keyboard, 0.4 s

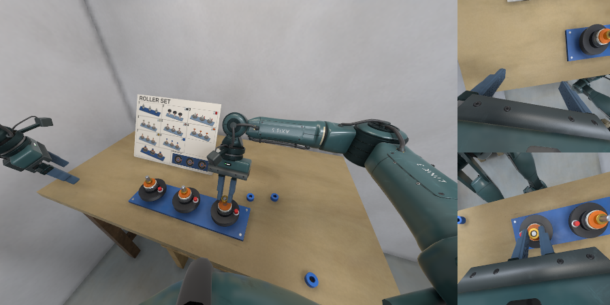R -11 375 273, -14 90 -41, -95 -1 31, 20. L -512 343 346, 21 94 27, 78 0 -62, 110. Base. Camera 490, 0 61 79, 100 0 0

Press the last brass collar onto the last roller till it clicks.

R> f13 x20
